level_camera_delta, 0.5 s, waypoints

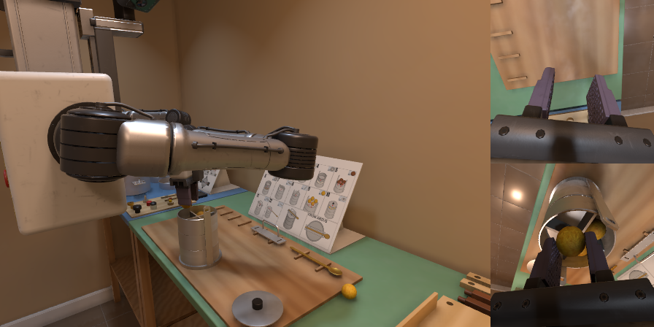R -172 272 800, 2 100 -1, 29 0 96, 32. L -238 231 1059, 9 95 -29, -95 0 -30, 42. Base. Camera 1331, -1 21 98, 100 3 0

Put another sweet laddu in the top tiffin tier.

R500540500500500500498 B500500500
